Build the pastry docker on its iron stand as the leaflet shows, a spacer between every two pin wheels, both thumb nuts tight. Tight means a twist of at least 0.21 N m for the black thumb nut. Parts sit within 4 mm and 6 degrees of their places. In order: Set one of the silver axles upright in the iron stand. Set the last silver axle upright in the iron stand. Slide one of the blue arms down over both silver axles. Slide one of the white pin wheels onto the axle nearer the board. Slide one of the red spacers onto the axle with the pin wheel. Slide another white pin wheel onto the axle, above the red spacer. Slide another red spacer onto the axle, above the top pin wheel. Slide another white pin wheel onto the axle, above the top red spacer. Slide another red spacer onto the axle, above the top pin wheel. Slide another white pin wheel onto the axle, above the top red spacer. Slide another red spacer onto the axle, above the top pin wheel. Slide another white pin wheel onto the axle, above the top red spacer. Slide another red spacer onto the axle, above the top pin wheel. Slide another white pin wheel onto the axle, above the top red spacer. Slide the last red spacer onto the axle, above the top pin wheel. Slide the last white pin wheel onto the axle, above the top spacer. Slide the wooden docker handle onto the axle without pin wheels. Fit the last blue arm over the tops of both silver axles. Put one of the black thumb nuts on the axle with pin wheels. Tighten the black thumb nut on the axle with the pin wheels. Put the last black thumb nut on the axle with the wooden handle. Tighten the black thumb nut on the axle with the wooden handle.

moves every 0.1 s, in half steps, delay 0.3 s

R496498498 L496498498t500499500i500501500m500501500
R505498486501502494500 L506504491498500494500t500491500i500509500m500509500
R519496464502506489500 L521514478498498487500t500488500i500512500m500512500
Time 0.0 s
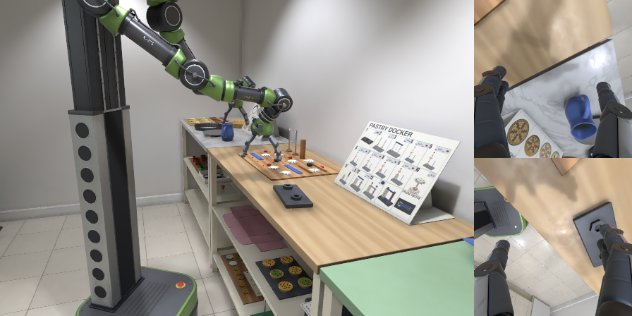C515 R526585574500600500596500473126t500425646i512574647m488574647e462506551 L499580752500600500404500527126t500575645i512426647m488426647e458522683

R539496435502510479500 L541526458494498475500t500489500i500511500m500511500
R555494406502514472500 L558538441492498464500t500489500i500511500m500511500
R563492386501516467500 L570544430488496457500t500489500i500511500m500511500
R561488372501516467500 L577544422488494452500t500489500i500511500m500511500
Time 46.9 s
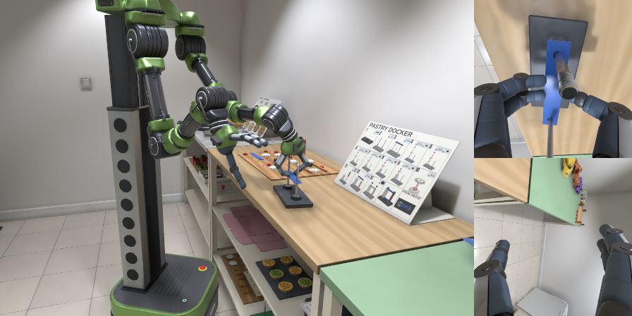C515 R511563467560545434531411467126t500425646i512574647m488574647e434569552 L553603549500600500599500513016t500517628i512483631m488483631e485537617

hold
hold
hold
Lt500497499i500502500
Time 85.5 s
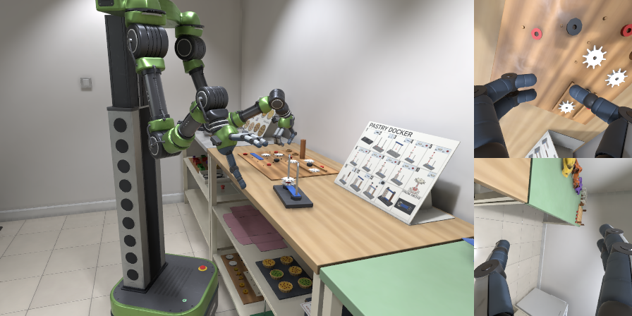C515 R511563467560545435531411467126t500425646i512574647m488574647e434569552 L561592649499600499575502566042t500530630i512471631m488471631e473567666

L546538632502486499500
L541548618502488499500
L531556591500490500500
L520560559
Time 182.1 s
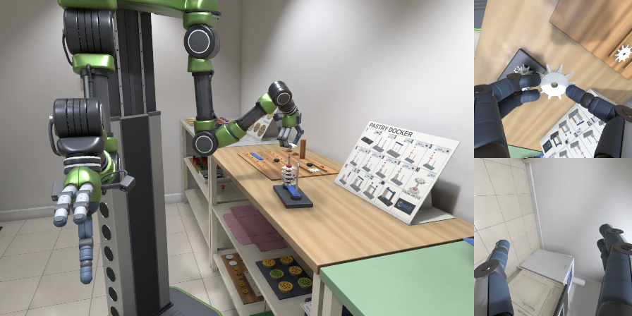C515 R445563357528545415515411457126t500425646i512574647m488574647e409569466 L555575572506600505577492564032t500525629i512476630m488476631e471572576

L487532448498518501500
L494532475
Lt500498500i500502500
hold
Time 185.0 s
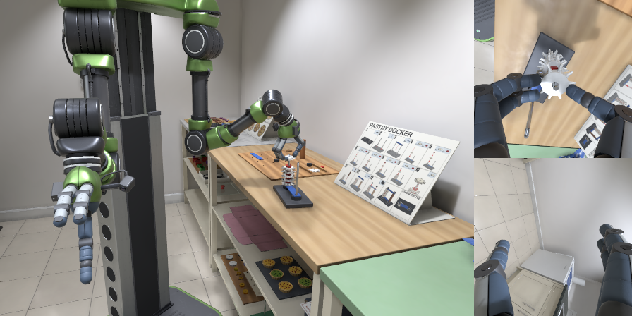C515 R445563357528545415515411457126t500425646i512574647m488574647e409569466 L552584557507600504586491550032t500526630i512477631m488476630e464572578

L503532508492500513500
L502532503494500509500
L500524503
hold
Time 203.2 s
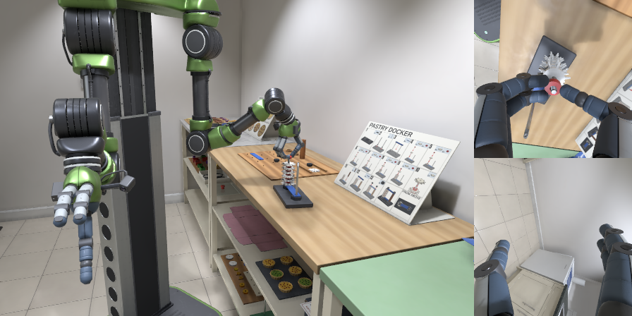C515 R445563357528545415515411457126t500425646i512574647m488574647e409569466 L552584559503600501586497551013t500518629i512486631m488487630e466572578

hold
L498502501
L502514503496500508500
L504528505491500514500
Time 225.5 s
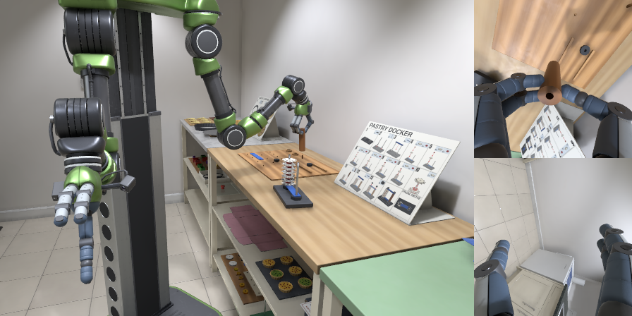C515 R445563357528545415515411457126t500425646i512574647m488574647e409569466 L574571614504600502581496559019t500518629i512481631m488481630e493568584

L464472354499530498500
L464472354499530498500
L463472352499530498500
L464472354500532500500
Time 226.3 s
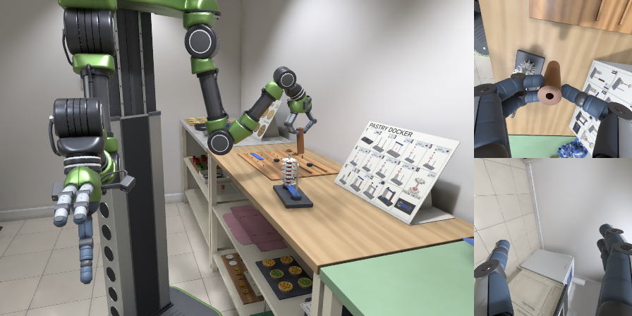C515 R445563357528545415515411457126t500425646i512574647m488574647e409569466 L564562571505600502595494531019t500518629i512481631m488481630e486570574

L463474356500530500500
L466476364500528500500
L473488387500524500500
L478500415498518501500
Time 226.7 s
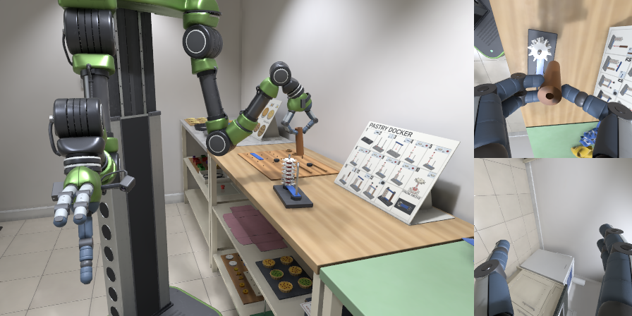C515 R445563357528545415515411457126t500425646i512574647m488574647e409569466 L558558548507600501599493515019t500518629i512481631m488481630e487570568

L487506451497512500500
L491506477497506500500
hold
L497500500
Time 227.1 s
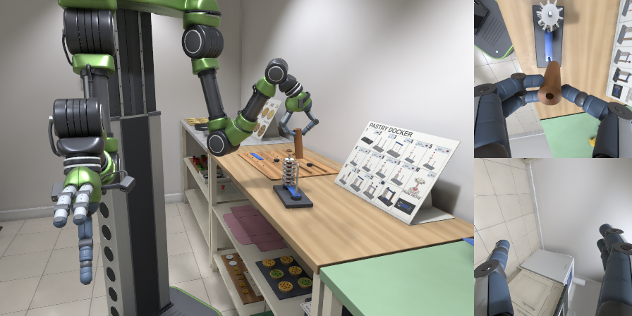C515 R445563357528545415515411457126t500425646i512574647m488574647e409569466 L555557532507600501600493503019t500518629i512481631m488481630e488569563

hold
Lt500496498i500505497m500505498
hold
L500500503
L501500504
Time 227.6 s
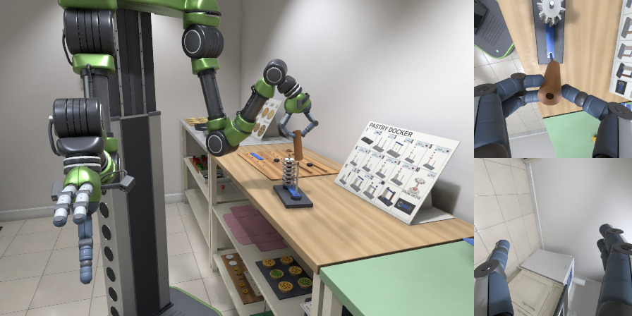C515 R445563357528545415515411457126t500425646i512574647m488574647e409569466 L554558531507600500600493502019t500518629i512481631m488481630e488569563

hold
L501500504
hold
hold
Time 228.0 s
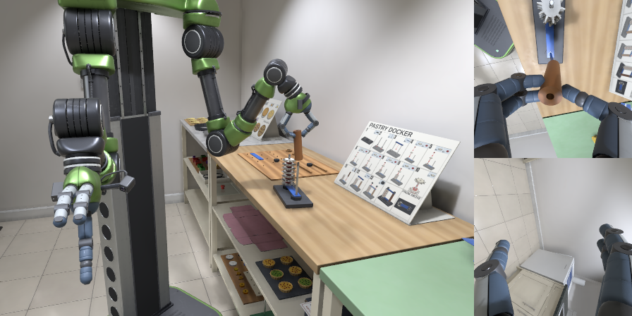C515 R444563357528545415515411457126t500425646i512574647m488574647e409569466 L554558532507600500600493502019t500518629i512481630m488482630e488569563

hold
L500502503498500501500
L500506503496500505500
L502510503497500507500
L502510503497500507500
L502510503
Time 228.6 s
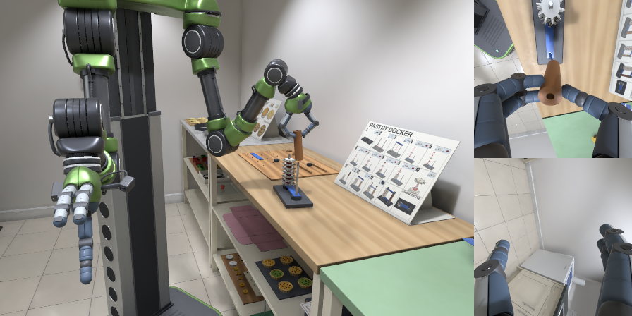C515 R445563357528545415515411457126t500425646i512574647m488574647e409569466 L555558532507600500600493502019t500518629i512481630m488482630e488569563

L500510503
L497512502
L494512502
L494512502
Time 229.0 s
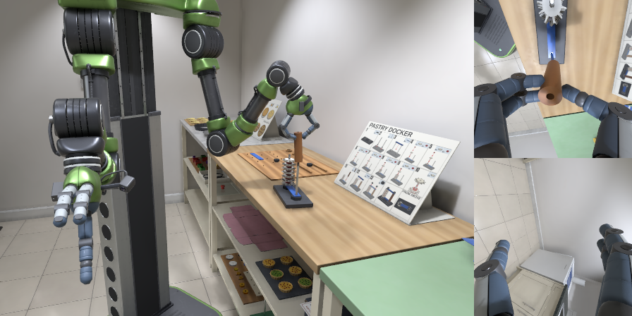C515 R445563357528545415515411457126t500425646i512574647m488574647e409569466 L555560532503600499600497502019t500518629i512481630m488482630e488569564

L496514501
L497514502
L498514501
L500512503
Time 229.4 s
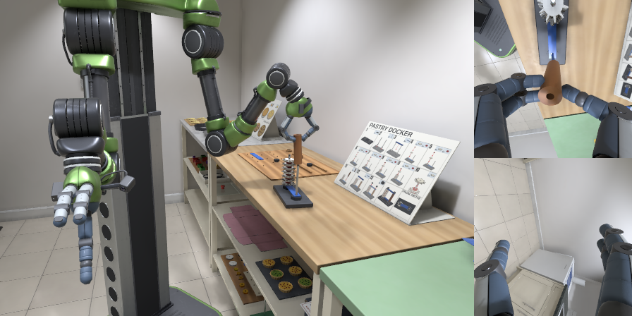C515 R444563357528545415515411457126t500425646i512574647m488574647e409569466 L554562532503600499600497502019t500518629i512481630m488482630e486570565

hold
hold
hold
hold
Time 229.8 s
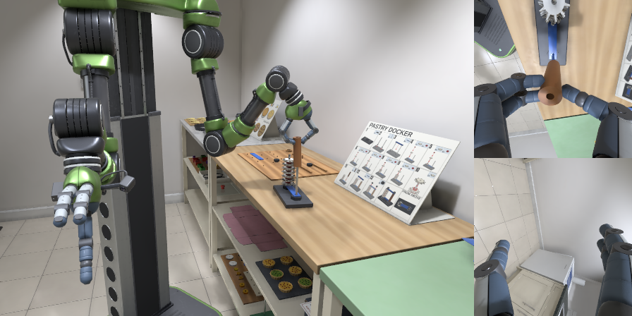C515 R445563357528545415515411457126t500425646i512574647m488574647e409569466 L554564532503600499600497502019t500518629i512481630m488482630e484570566

L507520503500500507500
L512542503499500513500
L514568502501500514500
L508584501
L502592503
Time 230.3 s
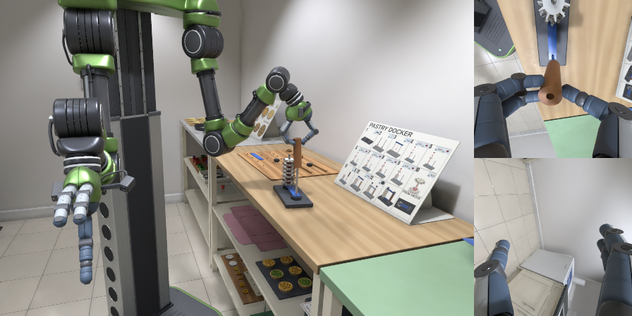C515 R444563357528545415515411457126t500425646i512574647m488574647e409569466 L555566532502600499600498502019t500518629i512481630m488482630e484570566

L498594501
L497586502
L497572502
L498548501
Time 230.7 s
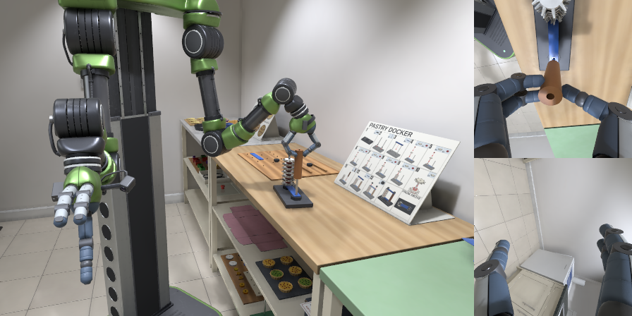C515 R445563357528545415515411457126t500425646i512574647m488574647e409569466 L556579532496600499600504502019t500518629i512481630m488482630e479571570

L500526503
hold
hold
hold
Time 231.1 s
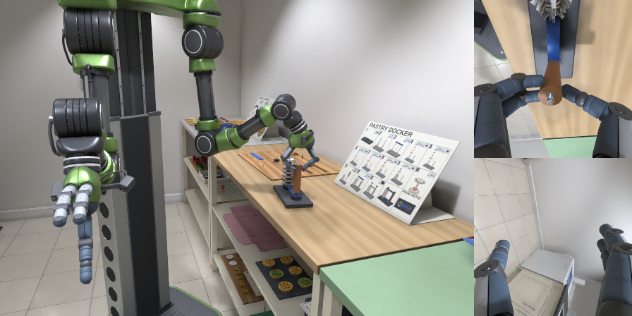C515 R444563357528545415515411457126t500425646i512574647m488574647e409569466 L556590532496600499600504502019t500518629i512481630m488482630e475572573

hold
Lt500498499i500502499m500502499
Lt500499500i500501500m500501500
Lt500501500i500498500m500498500
Lt500503500i500497500m500497500
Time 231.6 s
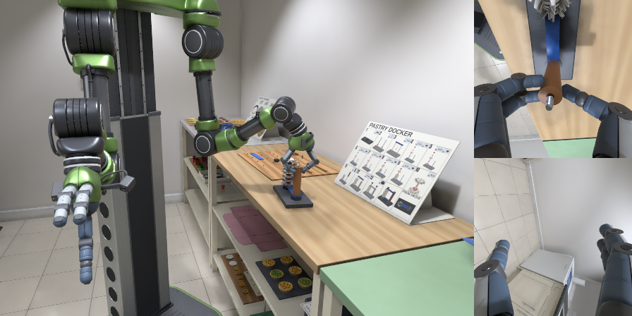C515 R445563357528545415515411457126t500425646i512574647m488574647e409569466 L556590532496600499600504502020t500518629i512481630m488482630e474572573

Lt500504500i500496500m500496500
Lt500507500i500494500m500494500
Li500496500
L498500501
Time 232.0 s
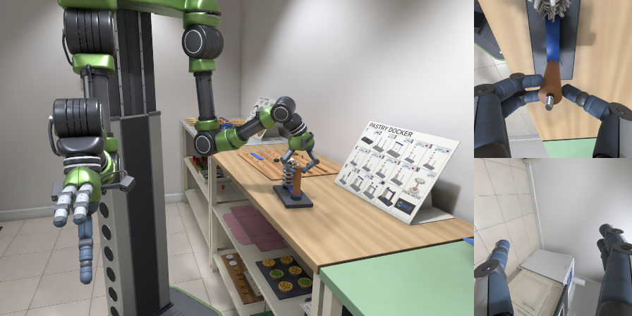C515 R445563357528545415515411457126t500425646i512574647m488574647e409569466 L556590532496600499600504502026t500521630i512478630m488479630e474572573

hold
hold
L498494501
L498484501
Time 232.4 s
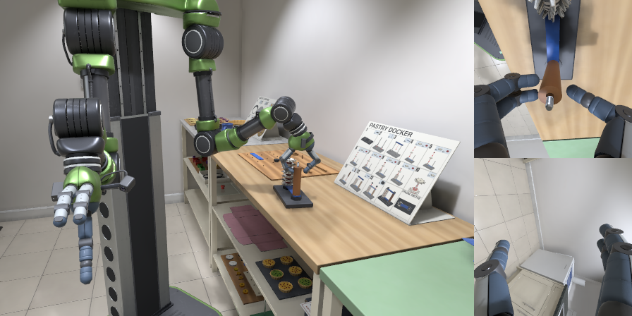C515 R445563357528545415515411457126t500425646i512574647m488574647e409569466 L556590532496600499600504502035t500527630i512474631m488474630e474572573

L500466503
L500446503
L501426502
L500412500
L498412501
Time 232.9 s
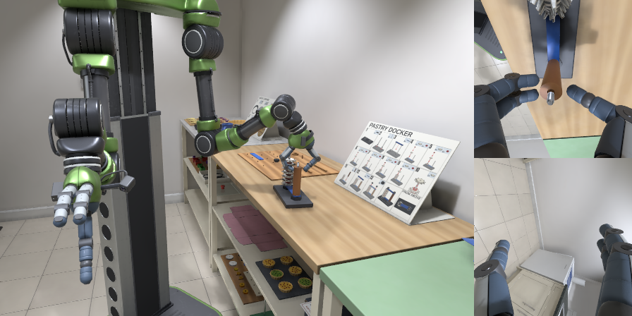C515 R445563357528545415515411457126t500425646i512574647m488574647e409569466 L556586532496600499600504502035t500527630i512474631m488474631e476572572

L498422501
L498444501
L500466503
hold
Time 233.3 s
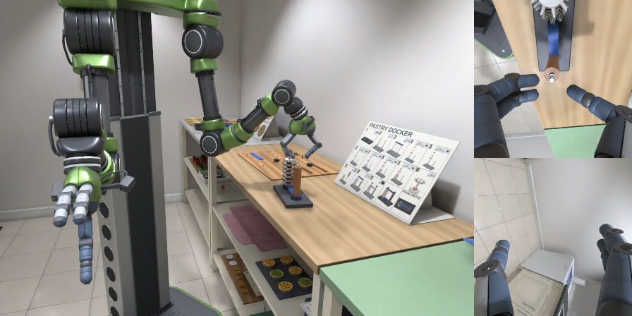C515 R445563357528545415515411457126t500425646i512574647m488574647e409569466 L556573532497600499600503502036t500527630i512474630m488474630e483571568

hold
hold
hold
hold
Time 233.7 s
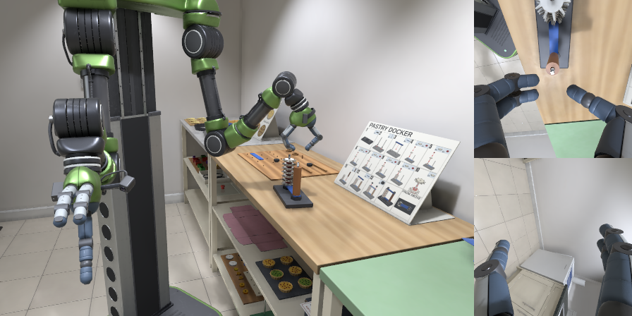C515 R445563357528545415515411457126t500425646i512574647m488574647e409569466 L556569532496600499600504502036t500527630i512474630m488474630e486570566

B497504503
B492512508
B485522514
L498500511497500500500 B478530519
B472537525
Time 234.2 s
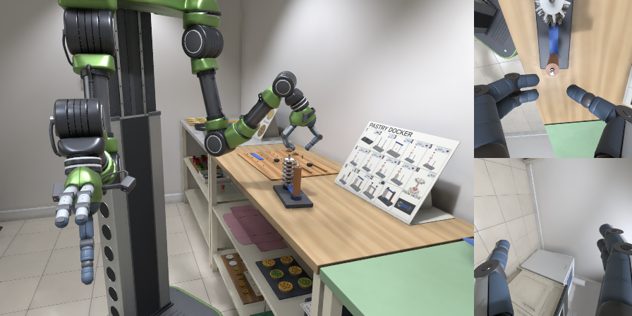C515 R446564358529546416515411457126t500425646i512574647m488574647e410569468 L557569534496600499600504503036t500527630i512474630m488474630e485570569

B468544529
B464549533
B460553535
B458556538
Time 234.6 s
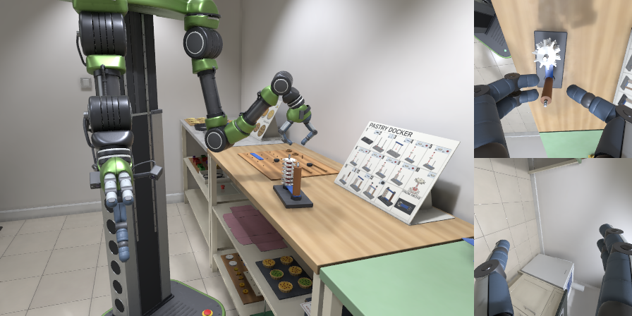C515 R459563380535545418518411458126t500425646i512574647m488574647e415569486 L557569563497600498599503510036t500527630i512474630m488474630e483570592

B458557538
B458557538
B458555537
B460553536
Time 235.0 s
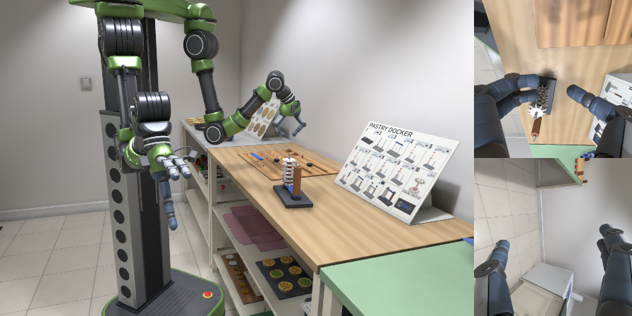C515 R477563417544545422523411461126t500425646i512574647m488574647e421569514 L553569610497600498598503522036t500527630i512474630m488474630e478570626

B464548533
B469543529
B474536524
B480528518
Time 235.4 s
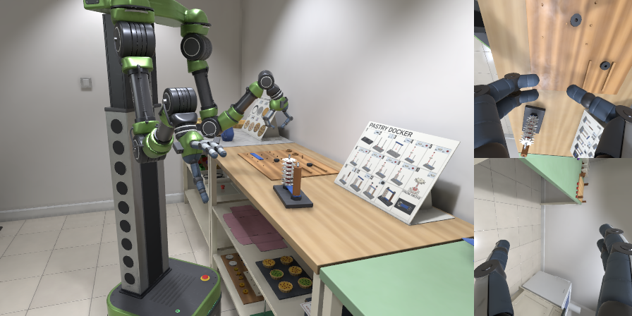C515 R488563447551545426526411463126t500425646i512574647m488574647e424569541 L547569646497600497595504530036t500527630i512474630m488474630e469570659

L499498496 B486520513
B492511507
hold
hold
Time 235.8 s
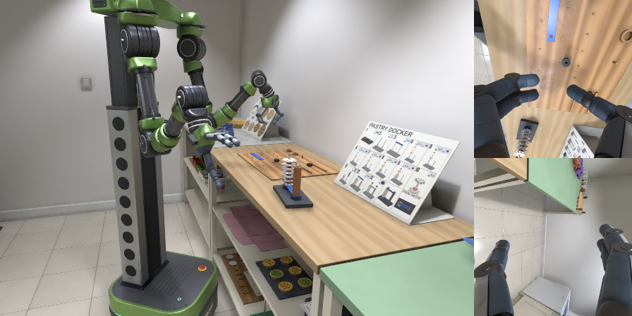C515 R494563467555545429528411465126t500425646i512574647m488574647e425569556 L541569669497600497593504536036t500527630i512474630m488474630e463570677

hold
hold
hold
hold
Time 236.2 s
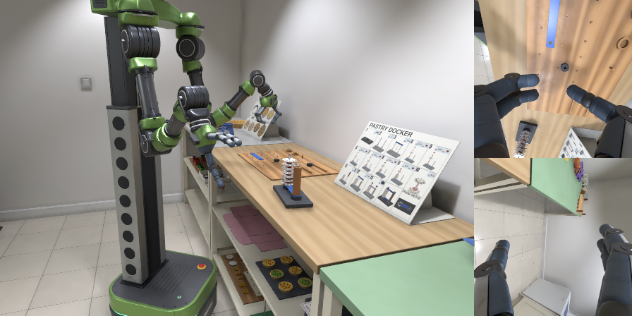C515 R495564467555545430528411464126t500425646i512574647m488574647e424569558 L541569669497600497593503536036t500527630i512474630m488474630e462570678

L490520517t500499500i500501500m500501500
L482544530500502500500
L469576549
L461596565500504500500
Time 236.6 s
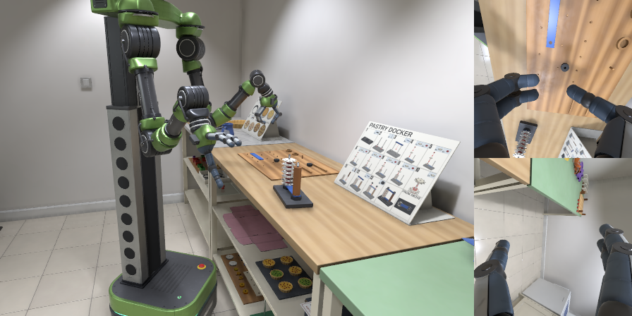C515 R494563468555545430528411465126t500425646i512574647m488574647e424569558 L540570671497600497593503536035t500526630i512475630m488474630e462570678

L455610574
L453616578502504499500
L453618578
L454614573503502500500
